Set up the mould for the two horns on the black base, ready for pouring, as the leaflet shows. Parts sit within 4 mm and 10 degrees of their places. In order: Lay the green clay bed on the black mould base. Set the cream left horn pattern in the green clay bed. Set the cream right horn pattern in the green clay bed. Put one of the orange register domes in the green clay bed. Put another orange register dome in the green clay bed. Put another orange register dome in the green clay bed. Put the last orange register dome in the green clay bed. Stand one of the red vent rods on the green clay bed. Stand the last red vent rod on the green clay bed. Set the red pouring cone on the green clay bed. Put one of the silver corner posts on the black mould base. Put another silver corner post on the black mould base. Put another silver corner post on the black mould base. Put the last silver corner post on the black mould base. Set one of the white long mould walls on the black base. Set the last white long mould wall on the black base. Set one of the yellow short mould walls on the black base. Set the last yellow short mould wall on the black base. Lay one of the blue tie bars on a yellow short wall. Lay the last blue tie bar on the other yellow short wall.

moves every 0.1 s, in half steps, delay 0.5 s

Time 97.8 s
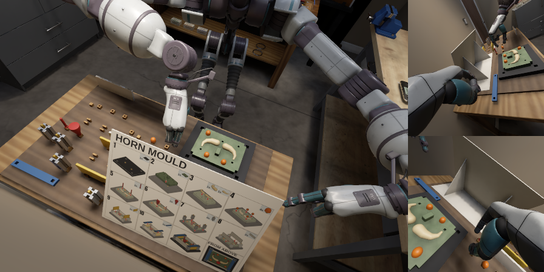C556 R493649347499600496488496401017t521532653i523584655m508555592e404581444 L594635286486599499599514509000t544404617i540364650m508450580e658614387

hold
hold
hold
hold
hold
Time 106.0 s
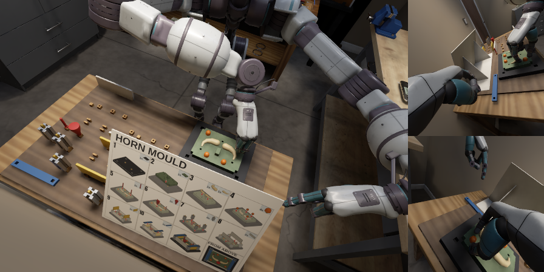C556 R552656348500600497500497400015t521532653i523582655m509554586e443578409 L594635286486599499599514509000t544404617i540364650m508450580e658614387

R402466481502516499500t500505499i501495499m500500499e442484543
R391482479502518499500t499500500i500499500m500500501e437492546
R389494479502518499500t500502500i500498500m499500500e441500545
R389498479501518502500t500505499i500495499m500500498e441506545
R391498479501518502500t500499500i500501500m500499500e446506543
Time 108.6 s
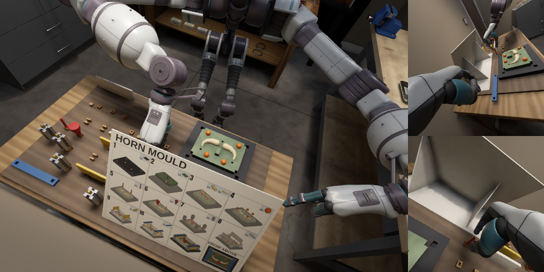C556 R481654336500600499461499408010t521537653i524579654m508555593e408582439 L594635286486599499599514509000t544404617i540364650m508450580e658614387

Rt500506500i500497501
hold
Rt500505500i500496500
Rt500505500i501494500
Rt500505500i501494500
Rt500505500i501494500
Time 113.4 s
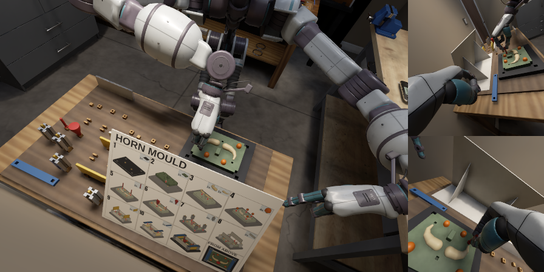C556 R517650343499600495462495408000t521548653i524570655m509555579e426575422 L594635286486599499599514509000t544404617i540364650m508450580e658614387

hold
Rt501506498i501494498
Rt499500500i500501500
hold
Rt500499500i500501500
hold
Rt501499500i500501500
Rt500495500i499505500m500500501
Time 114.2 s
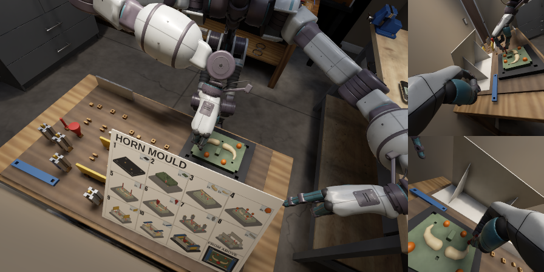C556 R517650343499600495462495408000t521547653i524571655m509555579e426575422 L594635286486599499599514509000t544404617i540364650m508450580e658614387

Rt501492499i499507499m500500502
Rt500493500i499505500m500499509
Rt500497500i499502500m500499506
Ri500499500m500497506
Rm500500506
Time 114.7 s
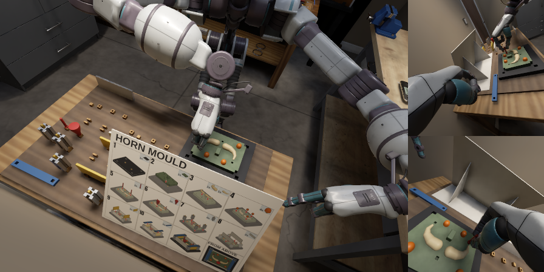C556 R517650343499600495462495408000t521545653i524573655m509555579e426576422 L594635286486599499599514509000t544404617i540364650m508450580e658614387

R488494502500502500500i500499500m500500506
R466484504500506500500m500502505
R438476508500512500500t500498500i500502500e465486536
R410478515500518500500e450492549
R394486515500520500500e442498557
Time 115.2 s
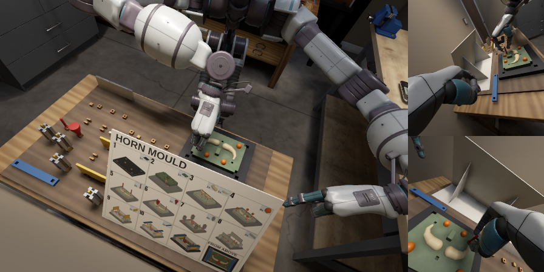C556 R517650343499600495462495408006t521539653i523578655m509553587e426576422 L594635286486599499599514509000t544404617i540364650m508450580e658614387

R388492515502520499500e439502562
R388494515502520499500
R388494515502522499500
R388496517502522501500
R388498517502520501500e454508562
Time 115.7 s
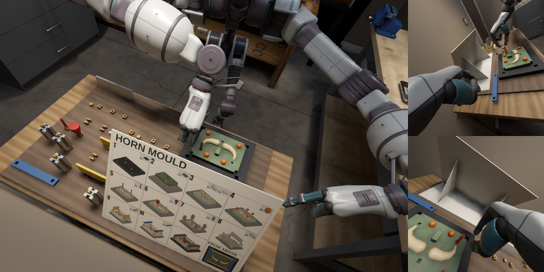C556 R505646345498600495455495411008t521538653i524579655m509555592e419574428 L594635286486599499599514509000t544404617i540364650m508450580e658614387

R388500515501520502500e458510561
R390498515500520500500e462512560
R390500515502522499500e463518557
R388500515502522499500e465514559
R388502517500522500500
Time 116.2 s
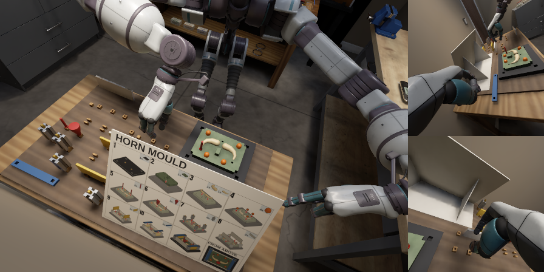C556 R473645350498600497438497422010t521537653i524579655m509555593e402577448 L594635286486599499599514509000t544404617i540364650m508450580e658614387

R388500517501520502500
R388500515501520502500
R390502515502520499500e479512548
R390506515502522499500
R390504517500522500500
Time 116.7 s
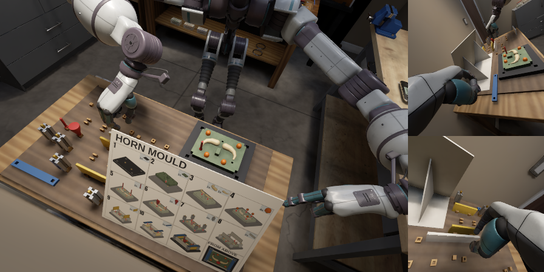C556 R448645354499600498426498433010t521537653i524579655m509555593e394580461 L594635286486599499599514509000t544404617i540364650m508450580e658614387

R392510516500520500500
R400512516500518500500
R420516512501514502500e492508523
R446518508501510502500
R471512502501506502500
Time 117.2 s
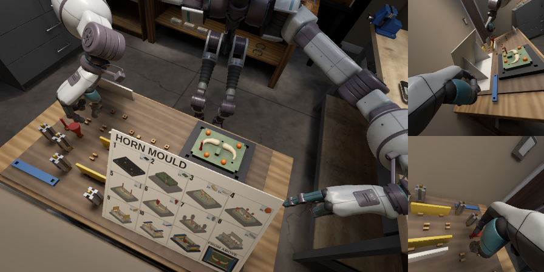C556 R416645359499600499413499450010t521537653i524579655m509555593e387586476 L594635286486599499599514509000t544404617i540364650m508450580e658614387

R490508501
R498502501
hold
hold
hold
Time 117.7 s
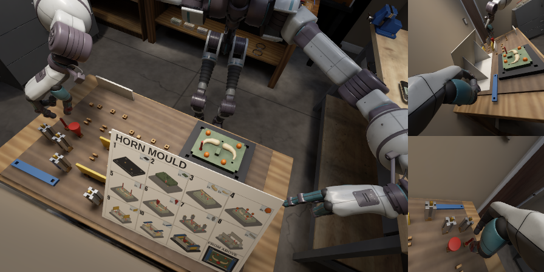C556 R396648362500600500408500461010t521537653i524579655m509555593e385588482 L594635286486599499599514509000t544404617i540364650m508450580e658614387

R500506500
R499514502
R499526502
R499534502
R500534500
R500524500
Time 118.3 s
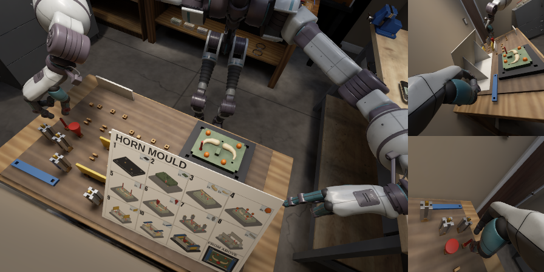C556 R395649362499600500407499462010t521537653i524579655m509555593e385589482 L594635286486599499599514509000t544404617i540364650m508450580e658614387

R500512500
hold
hold
Rt501502500i500499500
Rt500505500i500495500
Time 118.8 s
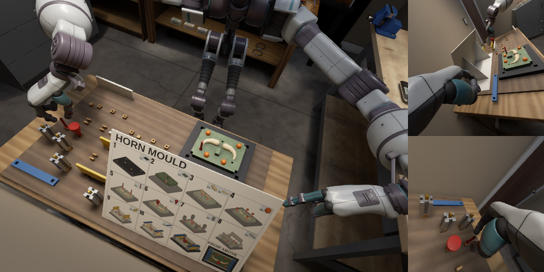C556 R395656362499600500407499462010t521537653i524579655m509555593e385591482 L594635286486599499599514509000t544404617i540364650m508450580e658614387

hold
Rt500504500i500495500
Rt500504500i501495500
Rt500504500i500495500
Rt500504500i501495500
Rt500504500i501495500
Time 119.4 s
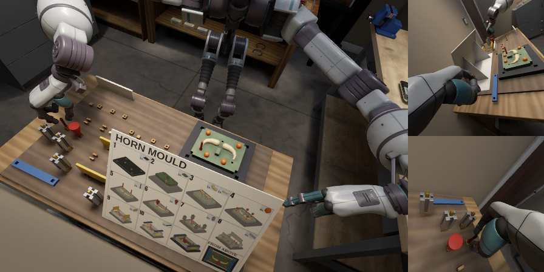C556 R395657362499600500407499462007t521539653i524578655m509555593e385591482 L594635286486599499599514509000t544404617i540364650m508450580e658614387

Rt500501499i500498499
Rt501505498i501494498m500499498
Rt501510497i501490496m500499496
Rt501512496i502489496
R500498500t501511497m500500496
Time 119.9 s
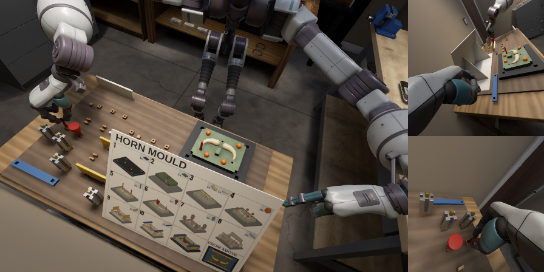C556 R395657362499600500407499462000t521545653i524571655m509555593e385591482 L594635286486599499599514509000t544404617i540364650m508450580e658614387

R500486500m500500496
R502472499m500500496
R508446498m500500496
R520428496e506474492
R548420492m500500496e512464478
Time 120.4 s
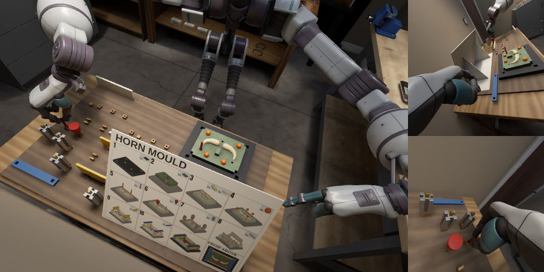C556 R395657362499600500407499462000t521546653i525569655m509554589e385591482 L594635286486599499599514509000t544404617i540364650m508450580e658614387

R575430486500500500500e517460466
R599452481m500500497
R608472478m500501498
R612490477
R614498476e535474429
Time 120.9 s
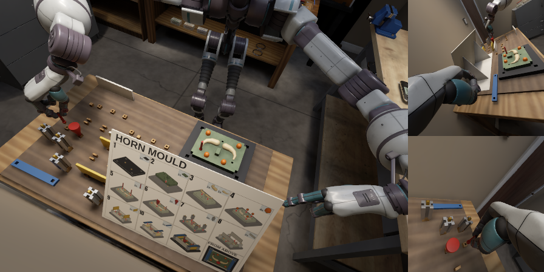C556 R396648362499600500407499462000t521546653i525569655m509554584e385589482 L594635286486599499599514509000t544404617i540364650m508450580e658614387

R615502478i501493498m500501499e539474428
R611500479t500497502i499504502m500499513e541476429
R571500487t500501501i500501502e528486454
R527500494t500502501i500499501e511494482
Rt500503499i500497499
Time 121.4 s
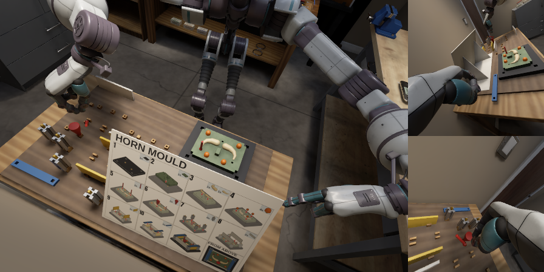C556 R423636357499600499407499462000t522550652i525565653m509555580e393579465 L594635286486599499599514509000t544404617i540364650m508450580e658614387

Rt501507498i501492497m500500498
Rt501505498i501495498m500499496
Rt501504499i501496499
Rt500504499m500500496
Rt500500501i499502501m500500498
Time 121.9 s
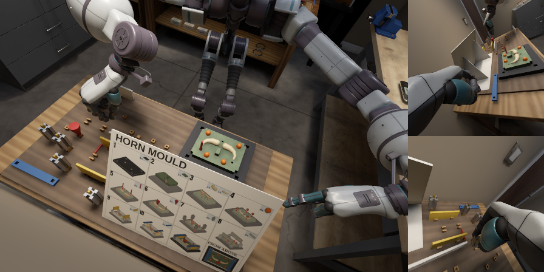C556 R441636353499600500407499462000t521549653i525567656m509554592e398576455 L594636286486599499599514510000t544404617i540364650m508450580e658614387

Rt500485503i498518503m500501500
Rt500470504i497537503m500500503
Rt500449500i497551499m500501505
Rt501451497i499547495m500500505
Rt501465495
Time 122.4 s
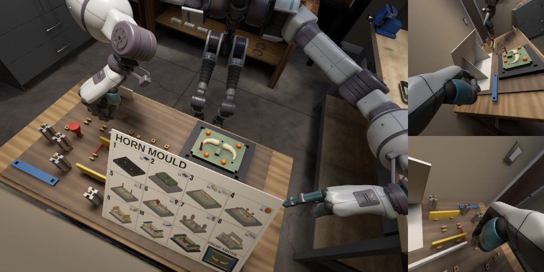C556 R441636353499600500407499462000t521550653i525566655m509554587e398576455 L594635286486599499599514510000t544404617i540364650m508450580e658614387

Rt500482496i500513496
hold
hold
hold
Rt500499500
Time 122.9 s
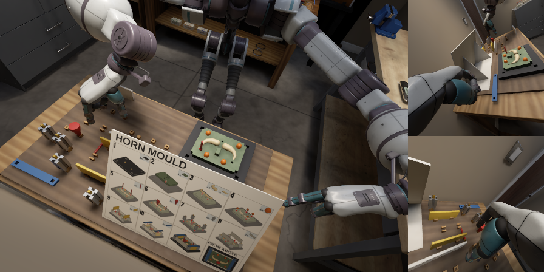C556 R441636353499600500407499462060t521505656i521616656m509554592e398576455 L594635286486599499599514509000t544404617i540364650m508450580e658614387

hold
Rt500505501i500499500
R500482500t500509501i500496500
R499458502500498500500t500512501i499493500
R495430510500492500500t500512501i499494499
R487414519500484500500i500495498
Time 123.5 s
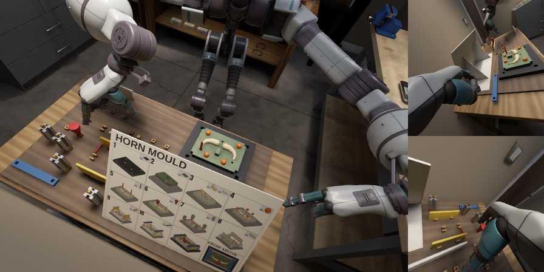C556 R441636353499600500407499462083t521486652i522624654m509554593e398576455 L594635286486599499599514509000t544404617i540364650m508450580e658614387

R479420527500474500500t500505499i500494499
R472444533500468500500t500506499i500493499
R469472536500464500500t500509500i500490497e462530568
R469486536500464500500t500509498i501489491e460546568
R469498536500464500500t501510493i502490486e463556565
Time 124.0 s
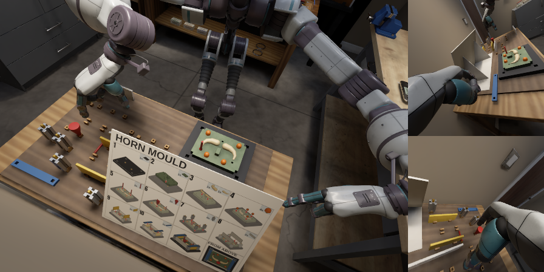C556 R440624355499600500410499457062t521501654i521613655m509554593e397573459 L594636286486599499599514509000t544404617i540364650m508450580e658614387

R471502536499464498500t502511486i503491484e468548568
R472504533499466498500t502511482i502491489e474538566
R474502531499470498500i502491495e479534561
R480506525502476499500t500507493i501490499e484532544
R486508517500482500500t500508498i501490500e489528533
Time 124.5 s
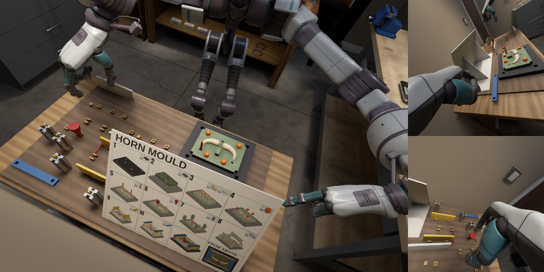C556 R433616364498600499427498431042t522513652i522597646m509554593e388580476 L594635286486599499599514509000t544404617i540364650m508450580e658614387

R492508509t501509499i501495500e494518516
R497504503t501507499i501495499
Rt500506500i500498500
Rt500502500i500499500
Rt500498499i500497499m500500499
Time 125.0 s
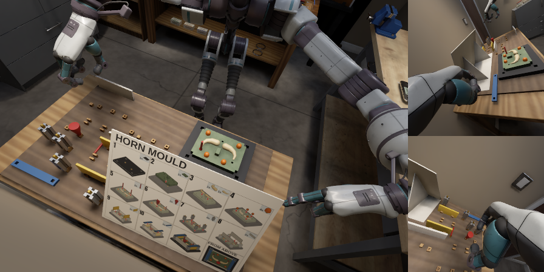C556 R427617371499600499446498416021t524527634i526583636m509554593e383589490 L594635286486599499599514509000t544404617i540364650m508450580e658614387

Rt500498500i500499500m500501500
Rt500502500
Rt500504500
R504502499501500496500t500502500
R510504497500500492500t500502499i500498499m500500499
R516506497498502488500t500501500i500501500m499500500
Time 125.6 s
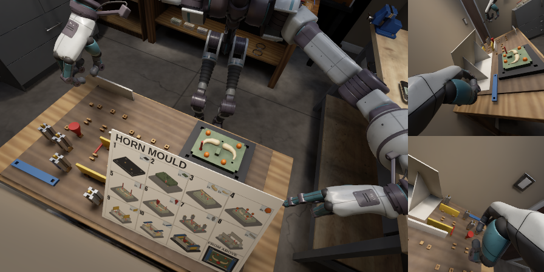C556 R427617371499600499447498415012t524534633i526578635m509554593e383590491 L594635286486599499599514509000t544404617i540364650m508450580e658614387

R520508498497502484500i500499500
R526510496497504478500t500501500i500501500
R532512496496506474500e500500506
R540510494497508470500i500501500e498502507
R544508495497508463500e498502509
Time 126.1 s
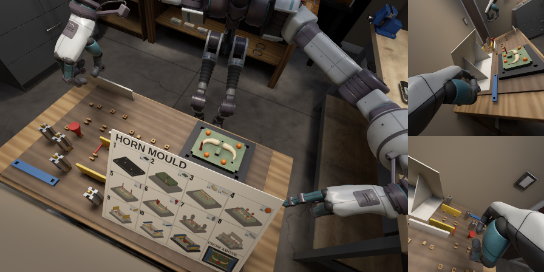C556 R428618371503600499447500415009t524537633i526577635m509555592e383590491 L594635286486599499599514509000t544404617i540364650m508450580e658614387

R548508494497510457500e497506511
R553506495498514452500e498506509
R555502494499516448500e497510511
R556494493502518443500e496506516
R556488493504522438500
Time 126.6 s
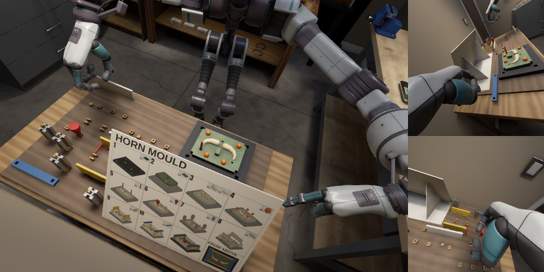C556 R439620369528596495444512418008t524538633i526578635m508555593e383592492 L594635286486599499599514509000t544404617i540364650m508450580e658614387

R556480493505526434500
R553474490508528429500e497510518
R547464488510532424500e498508515
R537456485516534420500e497510518
R526452482520536415500e498512515
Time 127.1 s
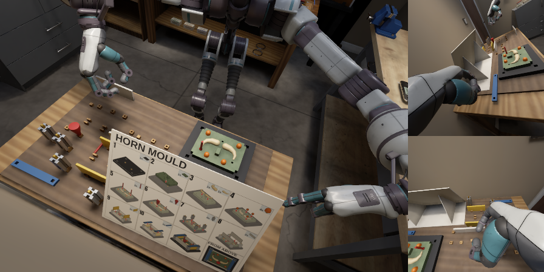C556 R455619367567573488444539427008t524538633i526578635m508555593e382593494 L594635286486599499599514509000t544404617i540364650m508450580e658614387

R514448477523538411500e496510522
R501446475527540408500e498510520
R489448476532540407500e498514520
R483456478539538407500e498512520
R487466485543532408500e499508519
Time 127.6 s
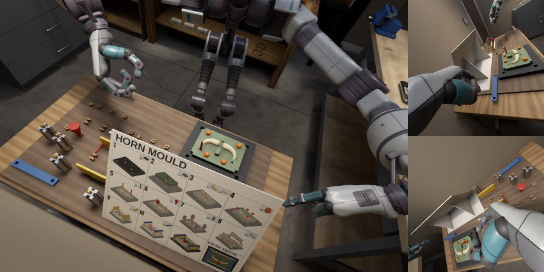C556 R467607363593519469466578448008t524538633i526578635m508555593e381596498 L594635286486599499599514509000t544404617i540364650m508450580e658614387

R496478493546526411500e498506515
R505492503551520413500e498510515
R514502511556516414500e502508512
R519510513560514415500e500506513
R519516515562512414500e501506510
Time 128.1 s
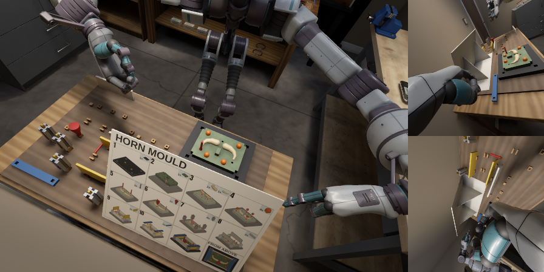C556 R465592356568465436527594478008t524538633i526578635m508555593e381598503 L594635286486599499599514509000t544404617i540364650m508450580e658614387

R517524516564510416500e501506510
R515530516566510415500e499506511
R515534516569512416500e499504511
R509534510569516416500e500504508 Le502498499
R490526495566524420500
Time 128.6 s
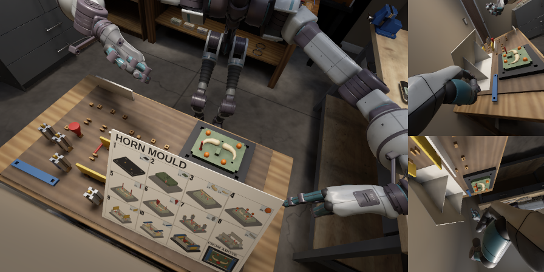C556 R465593356529465411582557505008t524538633i526578635m508555593e381599505 L594635286486599499599514509000t544404617i540364650m508450580e658614387

R464514471558536428500
R441500457547544442500
R430496454540548452500
R425492460533548459500
R430498469532548461500
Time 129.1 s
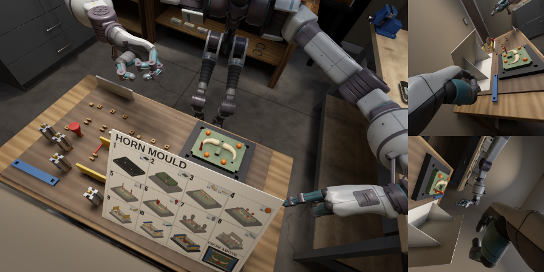C556 R467603359506511401598479503008t524538633i526578635m508555593e380600508 L594635286486599499599514509000t544404617i540364650m508450580e658613387

R433502479532546461500
R440506487531546464500
R444510494529544466500
R450512501528544467500
R456514507528542469500
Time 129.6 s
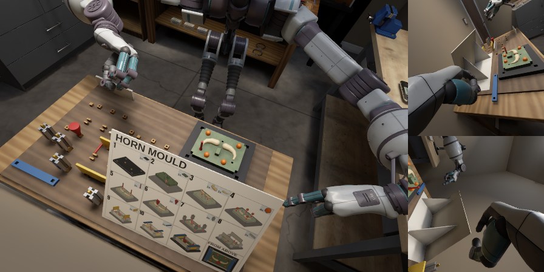C556 R449606349483554418564443449008t524538633i526578635m508555593e381598503 L594635286486599499599514509000t544404617i540364650m508450580e659614387

R462514514527540471500
R466512519527538473500
R471512521526536475500
R478512523525532478500
R481512527523530480500e502502480
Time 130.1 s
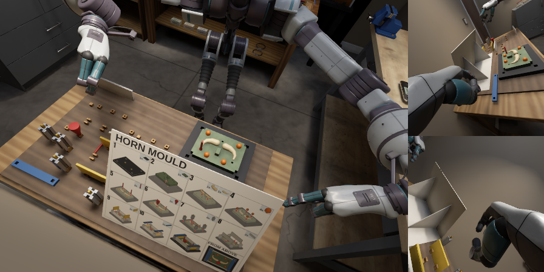C556 R435610350478580444519447417008t524538633i526578635m508555593e381596499 L594635286486599499599514509000t544404617i540364650m508450580e659614387

R483510528521530481500e503502482
R488510529520528483500
R492506528519524486500
R495506526519522488500
R495504525518520490500
